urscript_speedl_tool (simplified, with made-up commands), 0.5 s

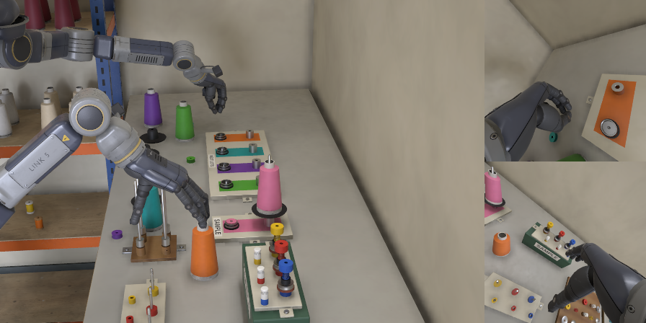R -137 607 1103, 0 100 0, 100 0 7, 96, tips 15 -12 123, 21 106 124, 4 106 125, -13 107 122, -28 104 102. L -92 775 2096, 3 100 4, -59 5 -81, 0, tips 16 -42 121, 23 -57 124, 6 -57 123, -10 -40 63, -21 -39 57. Base. Camera 1693, -1 41 91, 100 1 0

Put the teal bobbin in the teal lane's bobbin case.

right: speedl(in_tool([0.001, -0.001, -0.001, 0.00, 0.00, 0.00]), a=5)
right: rq_move(0)
right: set_thumb([0.000, 0.000, 0.000])
right: set_index([0.000, 0.000, 0.000])
right: set_middle([0.000, 0.000, 0.000])
right: set_ring([0.000, 0.000, 0.000])
right: set_little([0.000, 0.000, 0.000])
left: speedl(in_tool([-0.177, 0.012, 0.023, 0.00, -0.01, -0.02]), a=5)
left: rq_move(166)
left: set_thumb([-0.002, 0.035, 0.005])
left: set_index([0.002, -0.026, 0.001])
left: set_middle([0.000, -0.024, 0.003])
left: set_ring([0.000, 0.001, 0.005])
left: set_little([0.000, 0.000, 0.005])
set_base([0.000, 0.000, 0.000])
